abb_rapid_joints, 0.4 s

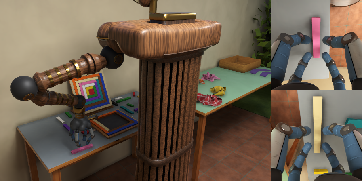R joints 85 91 -131 110 74 -52 -14, 448 -558 862, 0 0 -100, 71 70 0, 47, tips 0 -34 178, 34 0 179, 0 34 179, -34 0 179. L joints 88 84 -145 142 39 -65 108, 275 353 863, 0 0 -100, -78 -63 0, 47, tips 0 34 179, 34 0 179, 0 -33 179, -34 0 179. Torso joints 454. Base. Camera -905 949 1715, 70 -62 -36, -66 -75 1
T_ROB_R: MoveAbsJ [84.9,90.7,-130.7,110.0,74.5,-51.9,-14.3], vmax, fine, tool0;
T_ROB_R: g_MoveTo 47.5;
T_ROB_R: Set_thumb [0.0,-33.6,178.5];
T_ROB_R: Set_index [33.8,0.4,178.7];
T_ROB_R: Set_middle [0.4,33.5,178.7];
T_ROB_R: Set_ring [-33.6,-0.1,178.9];
T_ROB_L: MoveAbsJ [88.0,83.9,-145.3,141.7,38.6,-64.8,108.1], vmax, fine, tool0;
T_ROB_L: g_MoveTo 47.4;
T_ROB_L: Set_thumb [0.0,33.8,178.9];
T_ROB_L: Set_index [34.0,0.4,179.1];
T_ROB_L: Set_middle [0.2,-33.3,178.7];
T_ROB_L: Set_ring [-33.7,0.1,178.7];
Set_torso [453.7];
Set_base [0.0,0.0,0.0];

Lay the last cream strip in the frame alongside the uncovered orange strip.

T_ROB_R: MoveAbsJ [84.6,89.5,-131.3,109.1,73.2,-51.6,-13.8], vmax, fine, tool0;
T_ROB_R: g_MoveTo 47.1;
T_ROB_R: Set_index [33.9,0.4,178.6];
T_ROB_R: Set_middle [0.4,33.6,178.7];
T_ROB_R: Set_ring [-33.4,0.3,178.1];
T_ROB_L: Set_index [34.2,0.5,179.1];
T_ROB_L: Set_middle [0.2,-32.8,178.8];
T_ROB_L: Set_ring [-33.9,-0.2,178.7];
